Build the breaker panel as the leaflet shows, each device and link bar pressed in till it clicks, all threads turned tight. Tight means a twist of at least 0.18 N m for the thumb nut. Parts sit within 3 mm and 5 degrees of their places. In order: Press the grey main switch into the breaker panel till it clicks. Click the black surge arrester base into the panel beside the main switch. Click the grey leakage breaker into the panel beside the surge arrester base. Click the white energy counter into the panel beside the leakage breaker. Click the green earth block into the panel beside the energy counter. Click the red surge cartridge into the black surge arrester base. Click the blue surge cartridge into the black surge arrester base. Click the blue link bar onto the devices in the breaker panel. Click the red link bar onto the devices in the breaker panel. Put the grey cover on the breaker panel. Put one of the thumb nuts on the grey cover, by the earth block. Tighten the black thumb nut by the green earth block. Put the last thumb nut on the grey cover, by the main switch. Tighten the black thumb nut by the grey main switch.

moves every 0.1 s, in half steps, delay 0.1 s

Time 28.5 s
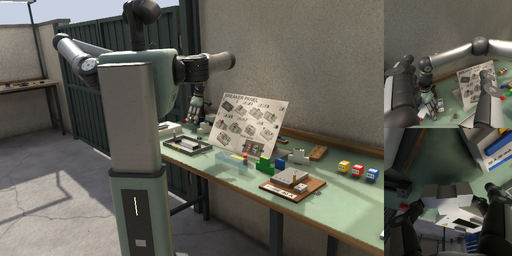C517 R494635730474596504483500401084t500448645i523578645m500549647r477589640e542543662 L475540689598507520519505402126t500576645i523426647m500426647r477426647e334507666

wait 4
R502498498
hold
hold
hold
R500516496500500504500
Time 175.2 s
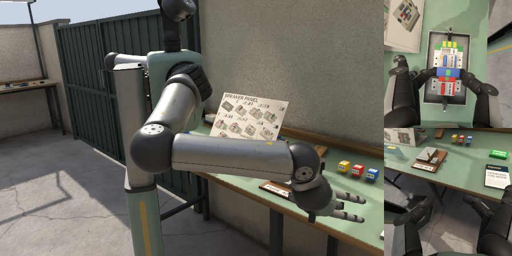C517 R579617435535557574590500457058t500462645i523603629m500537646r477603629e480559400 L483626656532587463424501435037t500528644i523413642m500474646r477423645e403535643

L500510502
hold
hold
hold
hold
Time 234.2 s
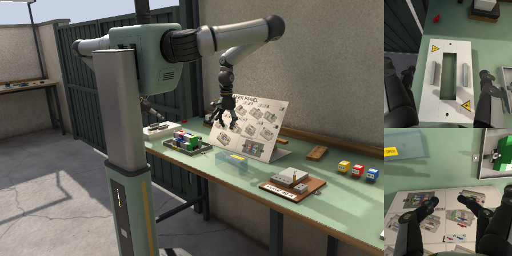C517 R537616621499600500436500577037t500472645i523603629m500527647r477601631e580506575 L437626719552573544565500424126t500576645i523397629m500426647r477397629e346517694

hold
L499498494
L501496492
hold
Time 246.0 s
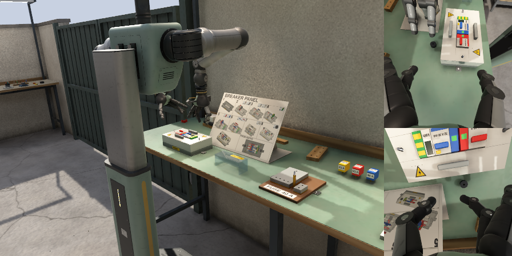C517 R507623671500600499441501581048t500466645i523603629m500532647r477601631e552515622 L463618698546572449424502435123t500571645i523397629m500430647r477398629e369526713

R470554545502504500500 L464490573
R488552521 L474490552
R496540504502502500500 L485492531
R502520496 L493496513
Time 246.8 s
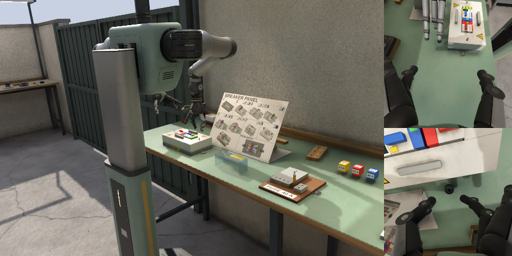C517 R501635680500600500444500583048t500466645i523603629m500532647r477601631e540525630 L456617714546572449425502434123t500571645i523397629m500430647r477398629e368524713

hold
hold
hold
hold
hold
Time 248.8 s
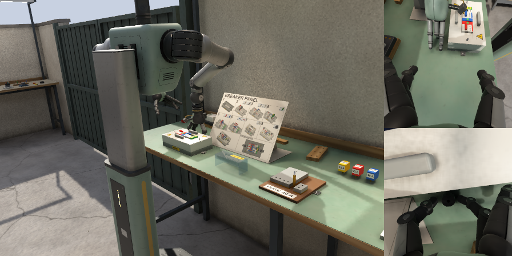C517 R502650681500600500441500581039t500470644i523600631m500526646r477600632e537536630 L456617714546572449425502434123t500571645i523397629m500430647r477398629e367524713

Rt500502500i500503497m500498500r500503498
Rt500504501m500496501e500512496
Rt500503501m500498502
Rt500504501m500497501
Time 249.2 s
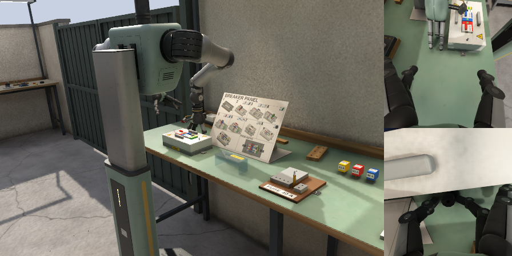C517 R501650681500600500441500581032t500473645i523599632m500523646r477600632e537537630 L456617714546572449425502434123t500571645i523397629m500430647r477398629e368524713

Rt500505500m500495500
Rt500505500m500494500
Rt500506500m500494500
Rt500502499m500497499
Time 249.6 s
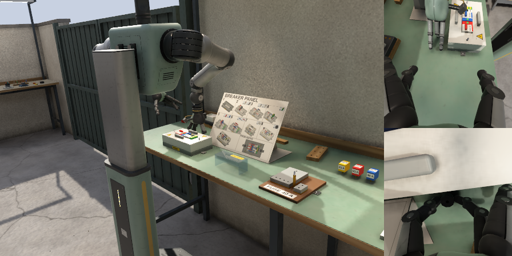C517 R502650681500600500441500581025t500477645i523599633m500519647r477601631e537538629 L456617714546572449425502434123t500571645i523397629m500430647r477398629e368524713

Rt500505498i500502498m500492497r500500499
Rt500508497i500499501m500486494r500497503
Rt500510497i500496503m500485494r500493505
Rt500511497i500494504m500484494r500493505
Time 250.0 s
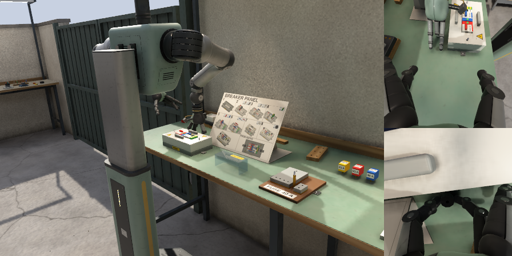C517 R502650681500600500441500581022t500478645i523597634m500518647r477598633e537538629 L456617714546572449425502434123t500571645i523397629m500430647r477398629e368524713

Ri500494504m500485495r500494505
R500500496i500493504r500493504e498512498
Ri500493504m500485494r500493504
Rt500509497i500493504m500484494r500493504
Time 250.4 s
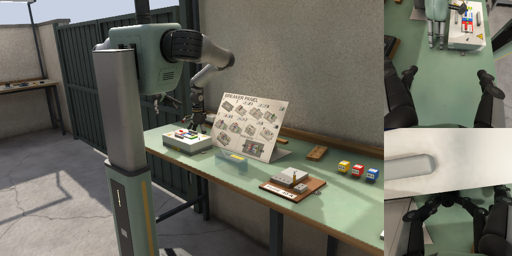C517 R502650681500600500441500581022t500479645i523590639m500518647r477590639e537538629 L456617714546572449425502434123t500571645i523397629m500430647r477398629e368524713

Ri500493504r500493504 L500498498
Ri500493504r500493504
R500494498i500493503r500494503
R500470498
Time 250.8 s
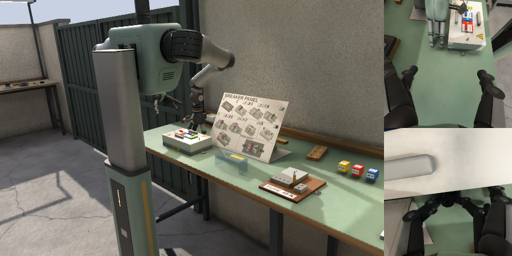C517 R502650681500600500441500581022t500479645i523583643m500518647r477583643e537539629 L456617714546572449425502434123t500571645i523397629m500430647r477398629e368524713

R500442498
R500416496500498500500r500498501
R501402490500496500500
R510404471498488502500e535436489
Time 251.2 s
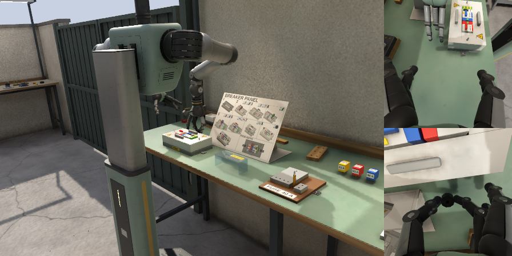C517 R502636681500600500440500580022t500479645i523578645m500518647r477579645e541533628 L456617714546572449425502434123t500571645i523397629m500430647r477398629e368524713

R514412453498478502500e541424482
R520428436496468502500e540422474 Le504504502
R524446426494464503500e537436469
R523458424494464503500 Le507492505
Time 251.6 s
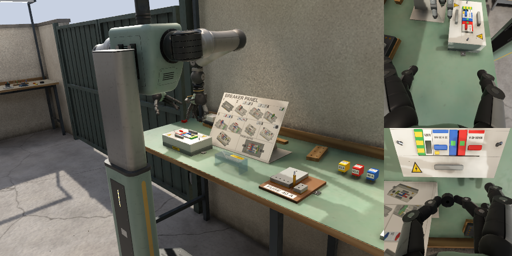C517 R504620672499600499429500570022t500479645i523578645m500518647r477578645e550517624 L456617714546572449425502434123t500571645i523397629m500430647r477398629e367525713

R523458422494462503500
R523456424494464501500
R523456424494464501500
R523456424494462503500
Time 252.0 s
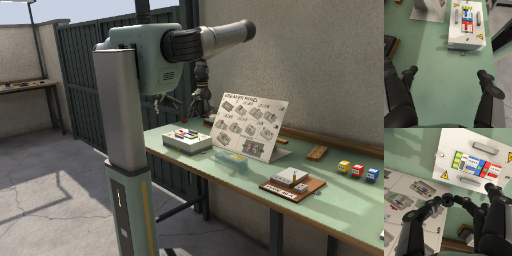C517 R510610654499600495411502545022t500479645i523578645m500518647r477578645e559507614 L456617714546572449425502434123t500571645i523397629m500430647r477398629e368524713

R523456422496462502500
R523456422496462502500e522442450
R523456424494464503500e510426453
R522456428494464501500
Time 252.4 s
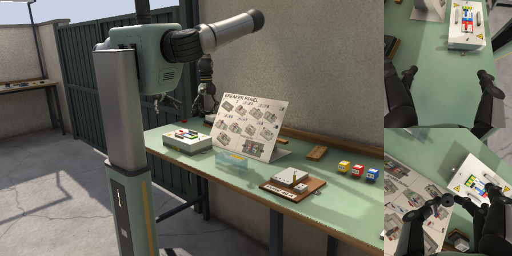C517 R515602639500600492402501521022t500479645i523578645m500518647r477578645e566497603 L456617714546572449425502434123t500571645i523397629m500430647r477398629e368524713

R520462434494464501500
R518474448496462502500
R515486469496462502500
R513494483496464502500
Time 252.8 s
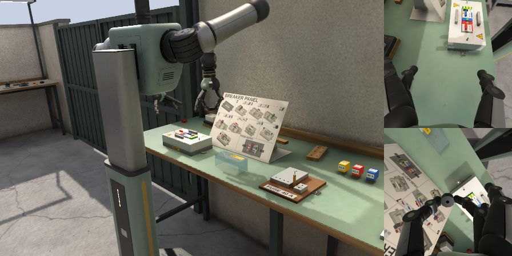C517 R520594626502599489400501493022t500479645i523578645m500518647r477578645e569488593 L455617714546572449425502434123t500571645i523397629m500430647r477398629e368524713

R509500493498464502500
R508502497498462502500
R508502495498462502500e496492502
R508502495500462502500
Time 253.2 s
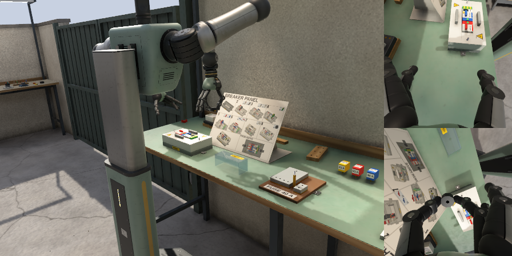C517 R522594624503599488407499462022t500479645i523578645m500518647r477578645e570487592 L456617714546572449425502434123t500571645i523397629m500430647r477398629e368524713

R508502495500462502500
R510502495498464502500
R510502495498464502500
R510502495500464502500
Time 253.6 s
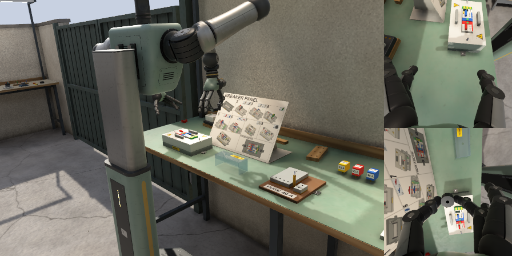C517 R524594624505599488422497438022t500479645i523578645m500518647r477578645e569485591 L456617714546572449425502434123t500571645i523397629m500430647r477398629e368524713

R510500495500462502500
R510500495500462502500
R508502495498464502500e500494498
R508502495498464502500e500494498
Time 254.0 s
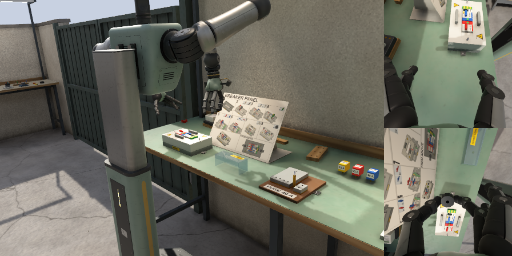C517 R526595623507599490442495418022t500479645i523578645m500518647r477578645e570485590 L456617714546572449425502434123t500571645i523397629m500430647r477398629e368524713

R510502495500462502500e500496496
R510502495500462502500
R507502493498462502500e507510493
R507502493498462502500
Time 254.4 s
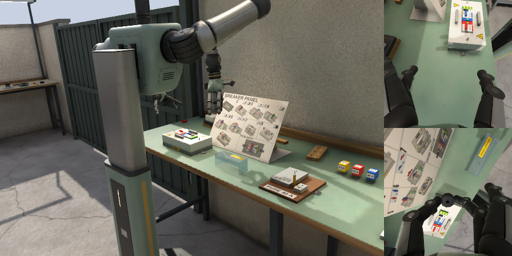C517 R528595623508599491464494407022t500479645i523578645m500518647r477578645e570484589 L456617714546572449425502434123t500571645i523397629m500430647r477398629e368524713

R509502493498464502500
R510500495500464502500
R510502495500462502500
R510502495498462502500
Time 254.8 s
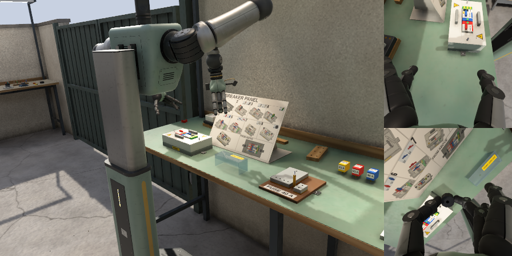C517 R530596623509599492495493400022t500479645i523578645m500518647r477578645e571485587 L456617714546572449425502434123t500571645i523397629m500430647r477398629e368524713

R508502495498462502500
R508502495500464502500
R510502495500464502500
R510502495498464502500
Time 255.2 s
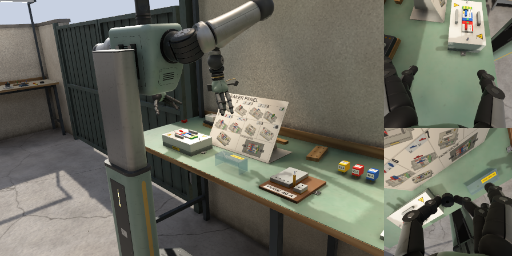C517 R532597622509599494524492403022t500479645i523578645m500518647r477578645e572486586 L456617714546572449425502434123t500571645i523397629m500430647r477398629e368524713

R510502495498462502500e503496492
R510502495498462502500e505496490
R508500495500462502500e505498488
R508502495500462502500e505498488
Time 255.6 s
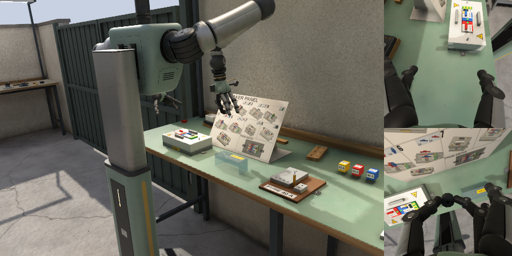C517 R534597622509599495550491414022t500479645i523578645m500518647r477578645e573485584 L456617714546572449425502434123t500571645i523397629m500430647r477398629e368524713

R509502493498462502500
R509502493498464502500
R510500495500464504500
R510500495500462504500
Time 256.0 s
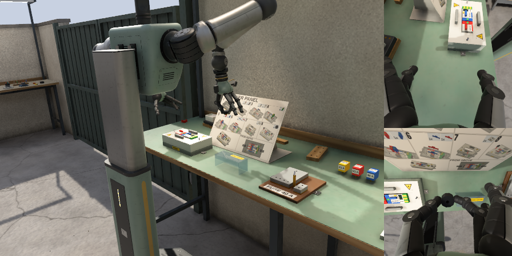C517 R536598621509600497572492432022t500479645i523578645m500518647r477578645e573485581 L456617714546572449425502434123t500571645i523397629m500430647r477398629e368524713

R510502495498464502500
R508502495498464502500
R506504495500462502500
R498508498500462502500e498500504
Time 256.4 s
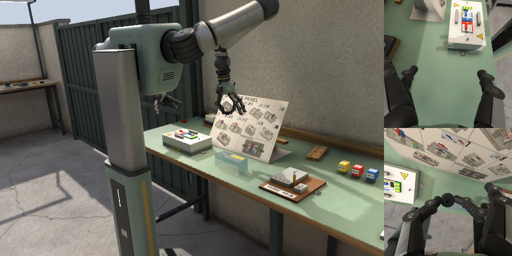C517 R538599621507600498589493455022t500479645i523578645m500518647r477578645e575486578 L456617714546572449425502434123t500571645i523397629m500430647r477398629e368524713

R486514501498462502500
R471522509498462502500
R457530512500464502500
R449534515500464502500
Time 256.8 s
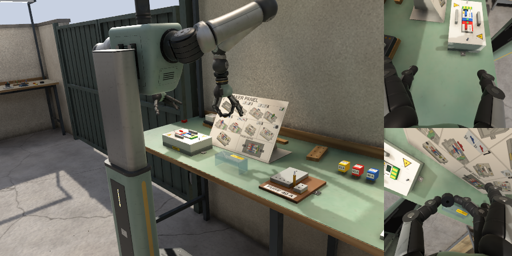C517 R535602622506600499597494478022t500479645i523578645m500518647r477578645e574487581 L456617714546572449425502434123t500571645i523397629m500430647r477398629e368524713

R447534513500462504500
R449532513500462504500
R449534513500462504500
R449534515500464502500
